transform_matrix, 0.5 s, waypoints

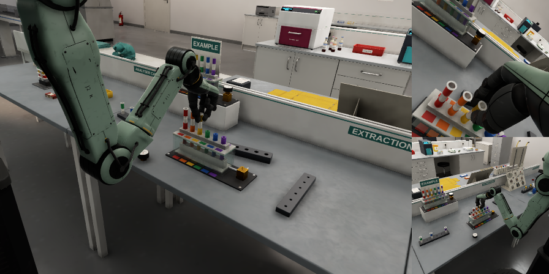R 545 119 182, 6 3 -100, 98 19 6, 4, tips 20 44 148, 31 67 150, 8 66 149, -14 52 67. Base. Camera -92 -591 587, 61 65 -45, 75 -66 5
matrix: -0.192 0.980 0.056 0.545 0.981 0.191 0.032 0.119 0.021 0.061 -0.998 0.182; gripper: 0.004; thumb: 0.020 0.044 0.148; index: 0.031 0.067 0.150; middle: 0.008 0.066 0.149; ring: -0.014 0.052 0.067
base: 0.000 0.000 0.000

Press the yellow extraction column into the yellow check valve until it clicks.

matrix: -0.192 0.980 0.044 0.545 0.981 0.191 0.029 0.118 0.020 0.049 -0.999 0.184; gripper: 0.011; thumb: 0.019 0.040 0.148; index: 0.031 0.071 0.150; middle: 0.008 0.071 0.149
